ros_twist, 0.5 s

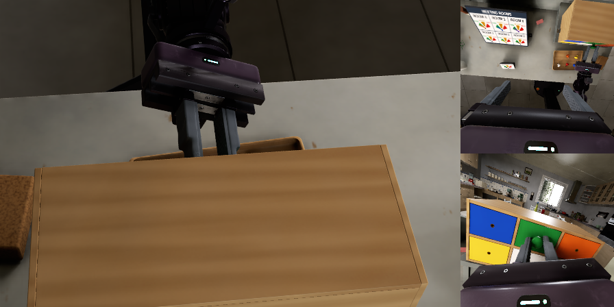R 600 -20 211, 100 0 0, 0 -92 39, 24. L 499 247 483, 0 0 -100, 0 -100 0, 110. Camera 1000 -68 754, -60 10 -79, 11 99 4

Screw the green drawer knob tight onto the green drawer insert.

right_twist: {linear: {x: 0.000, y: 0.000, z: 0.000}, angular: {x: -0.04, y: 0.00, z: 0.00}}
right_gripper: {position: 0.039}
left_twist: {linear: {x: 0.001, y: 0.000, z: 0.000}, angular: {x: 0.00, y: 0.00, z: 0.00}}
left_gripper: {position: 0.110}
